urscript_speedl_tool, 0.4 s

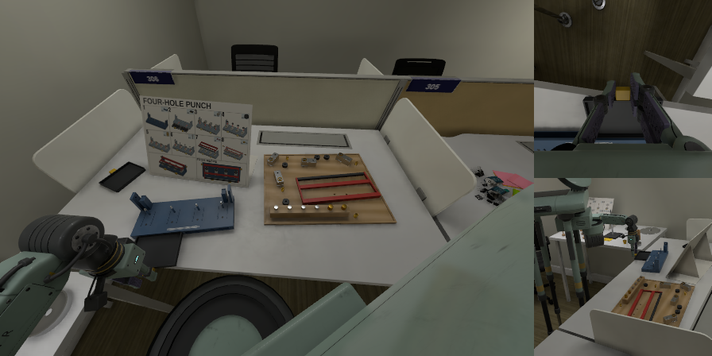R -321 520 120, 0 100 0, -99 0 -10, 23. Base. Head -28 48. Camera 545, 0 74 67, 100 0 0

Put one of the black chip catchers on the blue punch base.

speedl(in_tool([-0.120, 0.002, 0.000, 0.00, 0.00, 0.00]), a=5)
rq_move(224)
set_base([0.000, 0.000, 0.000])
set_head([0.00, 0.00])
